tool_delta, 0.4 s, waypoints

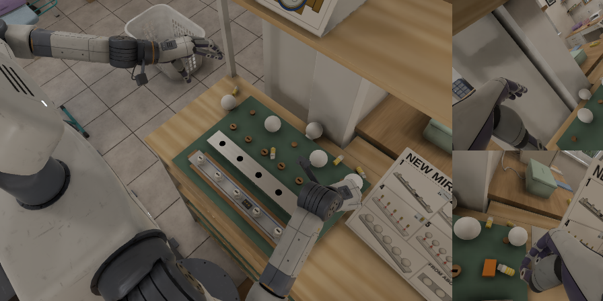R 197 926 389, -7 98 18, 93 0 37, 0, tips 16 40 120, 17 51 121, 6 44 72, -10 40 64, -22 39 58. L -150 718 715, 49 86 14, -83 51 -23, 96, tips 15 12 123, 21 -106 124, 4 -106 125, -13 -107 122, -28 -104 102. Base. Camera 1022, -10 85 52, 99 12 0

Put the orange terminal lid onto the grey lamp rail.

R503500523501500496513t498487504i498516505m500500502r500500503l500500502 L500500500 B500500500
